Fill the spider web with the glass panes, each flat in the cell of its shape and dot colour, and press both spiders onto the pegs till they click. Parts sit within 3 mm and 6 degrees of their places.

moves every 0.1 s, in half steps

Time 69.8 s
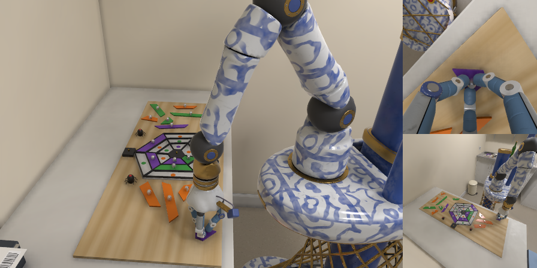C531 R507661400500600500403500477009t500490647i512507648m488507647e539524409

R500490500t500505497i494496496m505497497
R500478503t500509496i490494494m509495495
R498466511500498500500t500510495i488493493m511494493
R496460525500496500500
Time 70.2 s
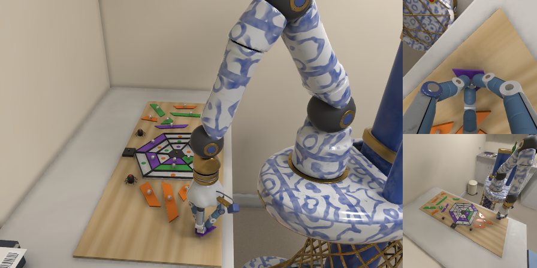C531 R507657401500600500403500477007t500491647i511507647m488507646e542521411

R488464558500494500500t500508496i490494495m509495495
R480472591500490500500t500506497i492495495m507496496
R476484617500486500500
R473496629502484499500t500507497i491494495m508495496
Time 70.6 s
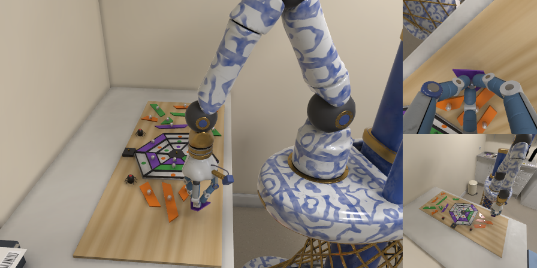C531 R503651420499600500405499470007t500491647i511507647m488507646e544517423

R471500633502484499500t500508496i490493495m510494495
R472500635500486500500t500509496i489493494m511494494
R473500636500486500500
R472500635501484502500t500509495e482518563
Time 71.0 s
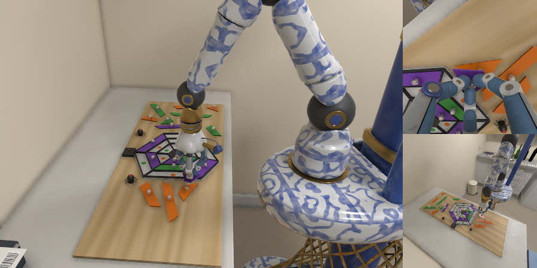C531 R497651449500600499409500459007t500492647i511507647m489507646e540520439

R471502633503484500500
R471502633503484500500
R472506635501484502500
R473508632501486502500
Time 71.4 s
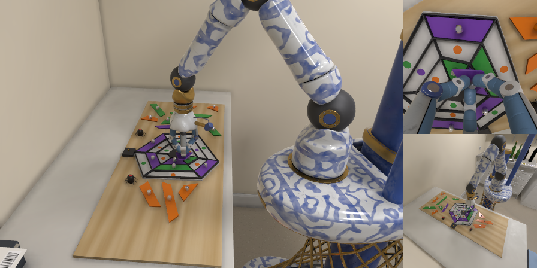C531 R491651479500600499415500448007t500492646i511507647m489507646e536526454

R474508621501486502500
R477508604503488500500
R484508569503492500500
R490506534501496502500
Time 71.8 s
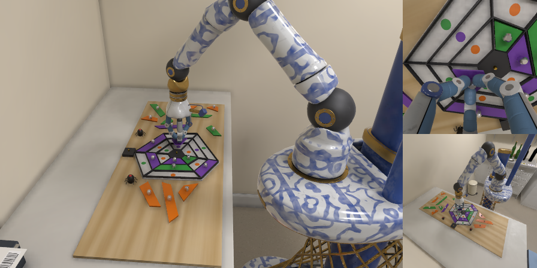C531 R486653502500600500420500441007t500492646i511507647m489507646e533534467

Rt500507497i490494495m509494495
R498498501t500505498i492495496m507495496
hold
Rt500506497
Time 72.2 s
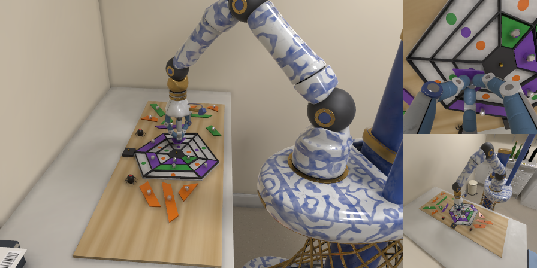C531 R486653503499600500420500440008t500491647i511507647m488507646e533535468

R500502500
R500510500500498500500
R500520500500496500500
R502522499
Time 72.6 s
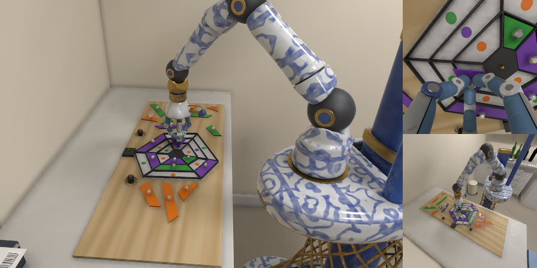C531 R486656503500600500421500439008t500491647i511507647m488507646e533536468

R500522500
R500518500
R500512500
R500506500
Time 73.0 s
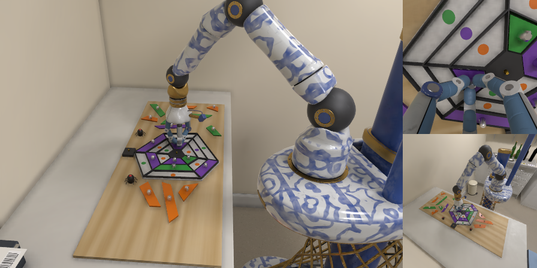C531 R486660503500600500421500439008t500491647i511507647m488507646e531538470

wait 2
R500502500t500503499i496497498m504498498
Rt500500501i499500500m501500500
Rt500499500i501500500m499500500
Rt500498500i502501500m499501500
R500500500t500498499m498501500
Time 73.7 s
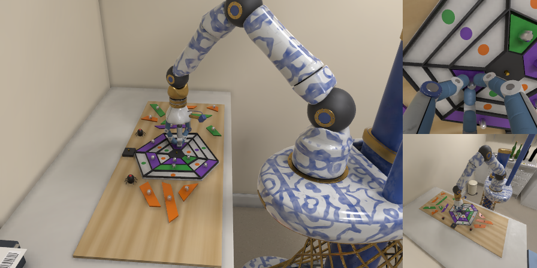C531 R486660503499600500421500439011t500489647i513508647m487508647e531538470

R500496500t500497500i502502500m497502500
R500488500t500490500i507504500m493504500
R500482497t500487500i509505500m491505500
R496472491500496500500i507503499m493504500
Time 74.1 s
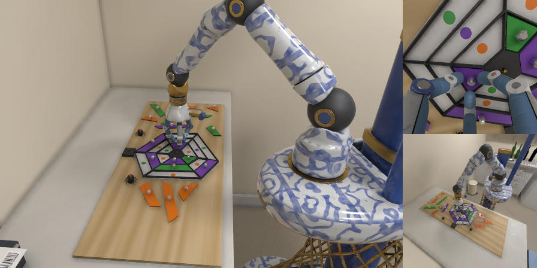C531 R486657503499600500421500439028t500479647i519512647m480511646e532537469

R489464478500492500500m497502500
R474466447500486500500i501500500
R460476418500478500500
R453488406500474500500
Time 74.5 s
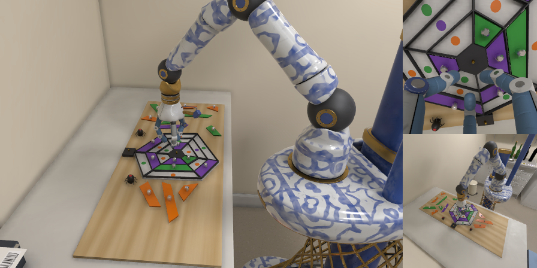C531 R479651489499600500430500429034t500475647i521512647m478513647e532533462

R455496409499474498500
R468498436499482498500
R482500466500490500500
R493500488
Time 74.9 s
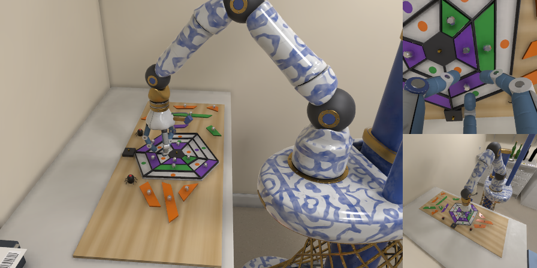C531 R473651477500600500439500421034t500475647i521512647m478513647e529532456

hold
hold
hold
B500498499
B499492495
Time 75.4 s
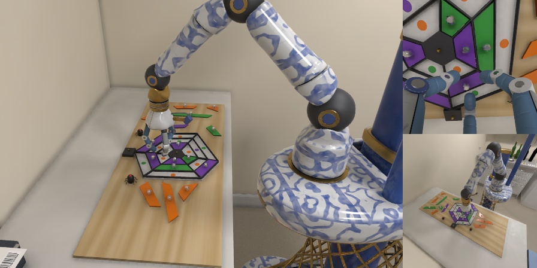C531 R473651478500600500439500421034t500475647i521512647m478513647e529533456

B497484489
B495476484
R501500502 B493469480
B492463476
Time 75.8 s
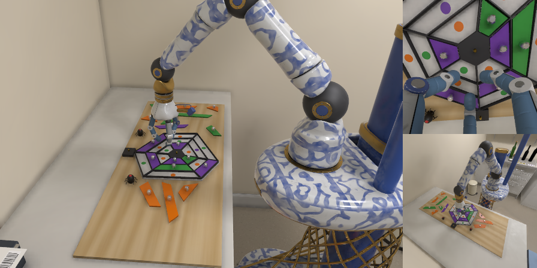C531 R476651496500600500435500424034t500475647i521512647m478513647e530533469

B492458472
B491455470
B490453469
B490453469
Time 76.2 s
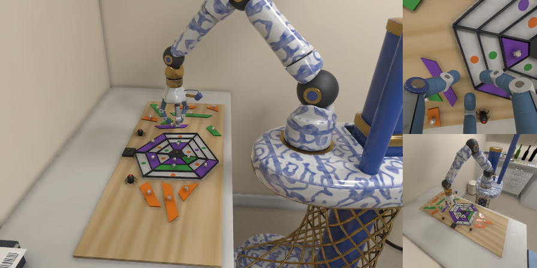C531 R483651528500600500428500431034t500475647i521512647m478513647e535533495

B491455470
B492459473
B492463476
B493468479
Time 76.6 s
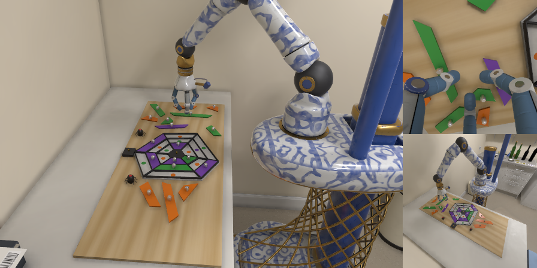C531 R492651555500600500422500437033t500475647i521512647m478513647e541533520

B495475483
B497483489
B499492495
hold
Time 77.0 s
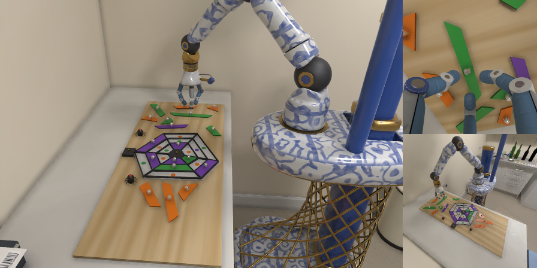C531 R495651565500600500421500439033t500475647i521512647m478513647e544533530

hold
R500516503t500505499i497498500m503498500
R501534508t500506499i495497500m504498500
R499540507t500506500m504498500
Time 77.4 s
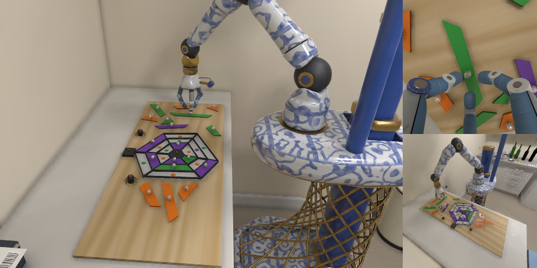C531 R495656566500600500421500439026t500480646i518510647m481511647e543535531

R501538506t500505500i495497500m504497500
R500528503t500504500i495497500m504497500
R500516500t500505500i495497500m504497500
R500506500t500505500i495497500m505498500
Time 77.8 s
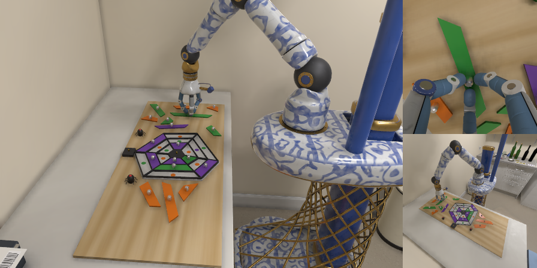C531 R495661566500600500421500439015t500485647i513507647m485508647e540538533

R500502500t500505500i495497500m505498500
Rt500499500i495497500m505498500
Ri499500499m505497500
R500498500m505497500
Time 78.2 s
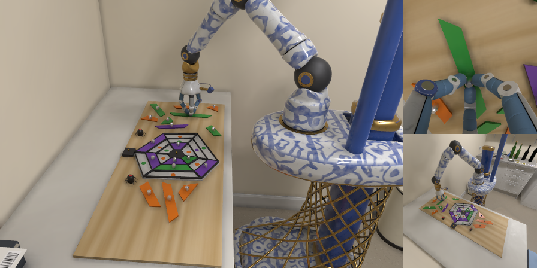C531 R495661566500600500421500439010t500485647i511506648m489506647e540538533

R500490500t500505499i494497497m503498498
R501478498t500509497i490494495m507496495
R502466491500504500500i489494495
R505458478500510500500i491493495
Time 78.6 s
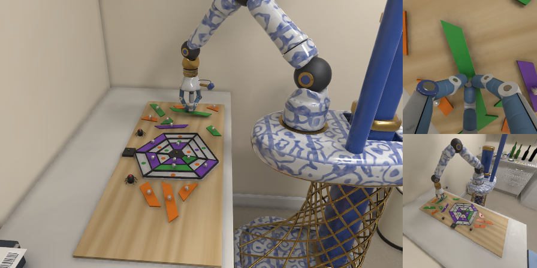C531 R496656565499600500419500441007t500487647i509506647m490506646e542536532

R512462448500524500500t500508496m507496495
R517472416500540500500t500509496i490492495m508495495
R520484393498552499500t500510495i489492493m509495494
R523494382498556499500i489491493m510494495
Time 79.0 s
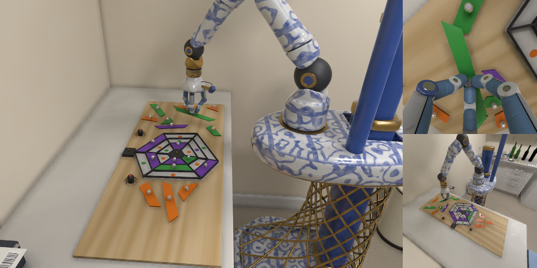C531 R499651545499600500405499469007t500487647i508506647m491506646e544527520

R523502380500558500500
R523504380500558500500
R524506378498558499500
R526506379498558499500
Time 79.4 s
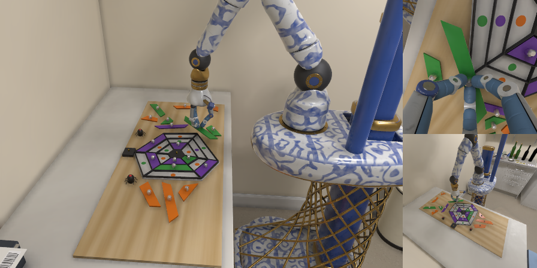C531 R504652518499600501401499513007t500487647i508506647m491505646e546521503

R522508390498552499500
R517508406498546499500
R511506439498530499500
R507504469498516499500
